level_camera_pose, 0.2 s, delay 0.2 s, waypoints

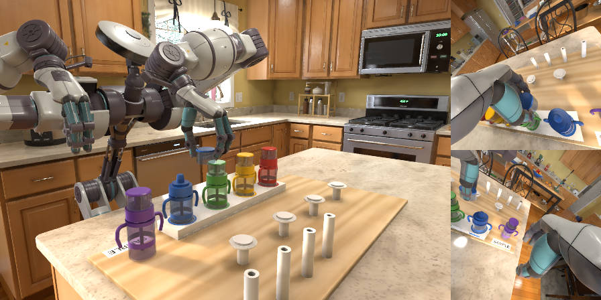R -342 123 679, 0 100 1, 63 0 -77, 65, tips 21 15 154, 34 100 155, 9 101 155. L -51 163 756, 0 100 0, -96 0 27, 42, tips 21 -26 153, 34 -89 154, 9 -89 154. Base. Camera 373, 0 21 98, 100 0 0
R415531420500600501563500423065t500500500i500500500m500500500 L487541439500600500404500527042t500500500i500500500m500500500 B500500500

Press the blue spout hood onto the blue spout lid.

R413531419500600501563501422065 L474544430500600500404500528028t503465490i498518496m499516494 B499500500
